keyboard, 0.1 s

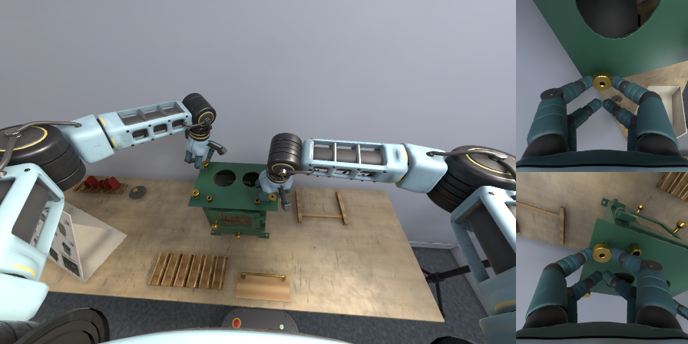R 41 480 322, -7 97 25, -96 0 -27, 18, tips 19 -17 131, 19 18 131, -19 6 128, -19 -7 128. L -204 480 452, -23 97 10, -41 0 -91, 19, tips 19 18 131, 19 -18 131, -19 -8 128, -19 9 128. Base. Camera 782, 0 77 64, 100 0 0

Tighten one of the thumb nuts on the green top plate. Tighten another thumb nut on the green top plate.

R> x15 L> x15 thumb 0 -2 0 index 0 2 -2 middle 0 2 -1 ring 0 -3 -1
